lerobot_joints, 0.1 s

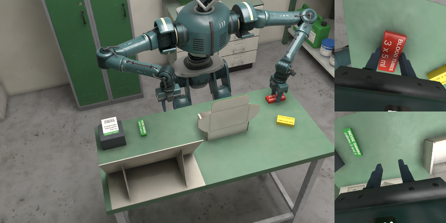R joints 102 74 -104 132 90 -85 57, 333 -279 983, 0 0 -100, -1 100 0, 40. L joints 82 79 -114 127 69 -66 -39, 298 323 840, -1 -1 -100, 100 -3 -1, 45. Torso joints 422. Base. Camera 1485 -531 2122, -70 14 -70, 26 96 -6
{"right_j1.pos": 101.7, "right_j2.pos": 73.8, "right_j3.pos": -104.2, "right_j4.pos": 131.6, "right_j5.pos": 90.4, "right_j6.pos": -85.3, "right_j7.pos": 57.0, "right_grip.pos": 36, "left_j1.pos": 81.9, "left_j2.pos": 79.4, "left_j3.pos": -114.4, "left_j4.pos": 127.2, "left_j5.pos": 69.0, "left_j6.pos": -65.8, "left_j7.pos": -39.0, "left_grip.pos": 40, "t1.pos": 421.9, "forward.pos": 0.0, "left.pos": 0.0, "turn_left.pos": 0.0}

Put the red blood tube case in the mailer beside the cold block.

{"right_j1.pos": 101.7, "right_j2.pos": 73.8, "right_j3.pos": -104.2, "right_j4.pos": 131.6, "right_j5.pos": 90.3, "right_j6.pos": -85.3, "right_j7.pos": 57.0, "right_grip.pos": 36, "left_j1.pos": 84.8, "left_j2.pos": 81.0, "left_j3.pos": -111.4, "left_j4.pos": 130.0, "left_j5.pos": 72.7, "left_j6.pos": -70.4, "left_j7.pos": -37.0, "left_grip.pos": 38, "t1.pos": 422.0, "forward.pos": -0.1, "left.pos": 0.0, "turn_left.pos": 0.0}
